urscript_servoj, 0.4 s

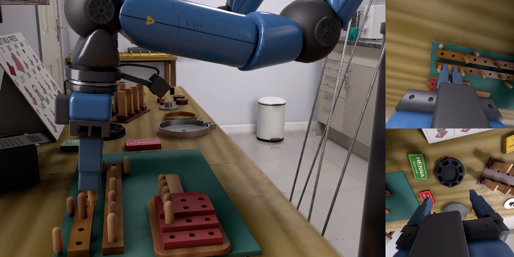R joints 5 27 87 0 -114 -5, 582 -261 166, 0 0 -100, 0 -100 0, 94. L joints 11 27 74 1 -97 -12, 609 318 102, 9 0 -100, -1 -100 0, 11. Torso joints 716. Base. Camera 569 869 316, -18 -95 -26, -98 18 0
servoj([0.0903, 0.4755, 1.5119, 0.0003, -1.9882, -0.0901]) # right
rq_move(0) # right
servoj([0.1988, 0.4793, 1.2982, 0.0186, -1.6864, -0.2082]) # left
rq_move(225) # left
set_torso([0.716])
set_base([0.000, 0.000, 0.0000])

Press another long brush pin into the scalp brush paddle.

servoj([0.0903, 0.4750, 1.5130, 0.0000, -1.9883, -0.0902]) # right
servoj([0.3056, 0.2989, 1.6076, 0.0272, -1.8232, -0.3110]) # left
rq_move(255) # left
set_base([0.000, 0.000, 0.0003])
